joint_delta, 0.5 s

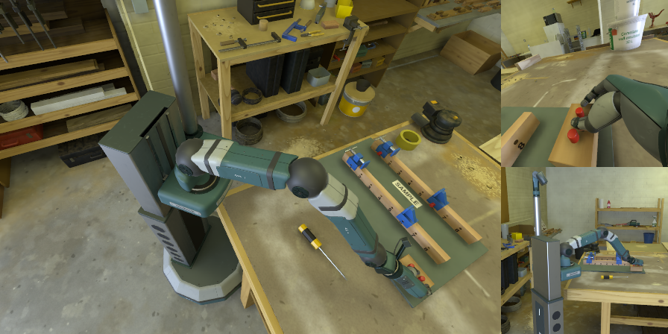R joints 4 66 72 -19 66, 856 -22 69, 62 50 -60, 63 -78 0, 17, tips 16 24 125, 15 69 125, 6 44 74. Torso joints 714. Base. Camera 346 -388 915, -16 56 -81, 94 34 5

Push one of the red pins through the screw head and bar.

R501501498500500485t500511499i500490500m500500500
